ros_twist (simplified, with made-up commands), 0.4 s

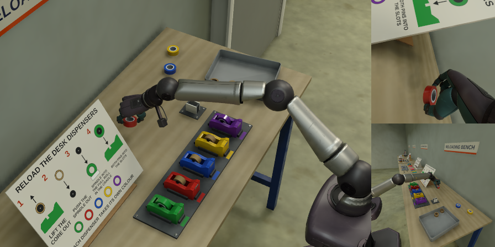R 837 97 65, 31 -24 -92, 75 65 8, 29, tips 15 16 124, 15 76 125, 6 45 63, -10 42 56, -22 42 51. Base. Camera -3 1179 1440, 35 -61 -72, -87 -50 0

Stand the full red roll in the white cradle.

twist: {linear: {x: -0.064, y: -0.100, z: 0.062}, angular: {x: 0.57, y: 0.25, z: -0.31}}
gripper: {position: 0.014}
thumb: {thumb_x: 0.000, thumb_y: 0.000, thumb_z: 0.000}
index: {index_x: 0.000, index_y: 0.000, index_z: 0.000}
middle: {middle_x: 0.000, middle_y: 0.000, middle_z: 0.000}
ring: {ring_x: 0.000, ring_y: 0.000, ring_z: 0.000}
little: {little_x: 0.000, little_y: 0.000, little_z: 0.000}
cmd_vel: {linear: {x: 0.000, y: 0.000}, angular: {z: 0.000}}
